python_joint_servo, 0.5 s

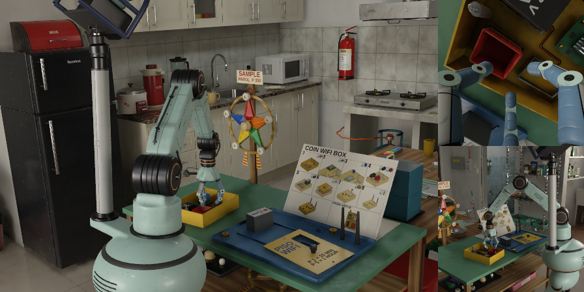R joints -29 43 97 -1 38 19, 436 264 77, -6 0 -100, 98 19 -6, 55, tips 0 -37 147, 30 17 147, -30 17 147. Torso joints 313. Base. Camera -834 -1096 804, 68 69 -26, 70 -71 -5
arm.servo_j([-0.515, 0.750, 1.699, -0.013, 0.672, 0.335])
arm.gripper.move(0.055)
arm.move_thumb(0.000, -0.037, 0.147)
arm.move_index(0.030, 0.017, 0.147)
arm.move_middle(-0.030, 0.017, 0.147)
torso.move(0.313)
base.move(0.000, 0.000, 0.000)

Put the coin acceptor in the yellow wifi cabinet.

arm.servo_j([-0.344, 0.655, 1.796, -0.015, 0.644, -0.347])
arm.gripper.move(0.085)
arm.move_thumb(0.000, -0.050, 0.147)
arm.move_index(0.044, 0.025, 0.146)
arm.move_middle(-0.043, 0.025, 0.146)
